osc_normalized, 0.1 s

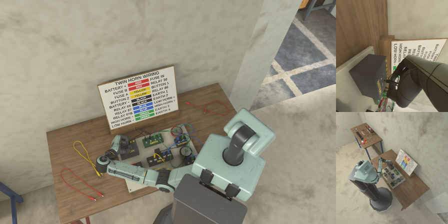R 143 547 106, 67 -48 -56, 62 78 6, 0, tips 22 44 128, 24 67 131, 9 54 76, -13 52 68. Base. Camera -411 11 1574, 49 26 -83, 51 -86 3

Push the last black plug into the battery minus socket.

[-0.002, 0.001, -0.004, 0.002, 0.006, 0.001, 1.00, 0.000, 0.000, 0.000, 0.000, 0.000, 0.000, 0.000, 0.000, 0.000, 0.000, 0.000, 0.000, 0.000, 0.000, 0.000]
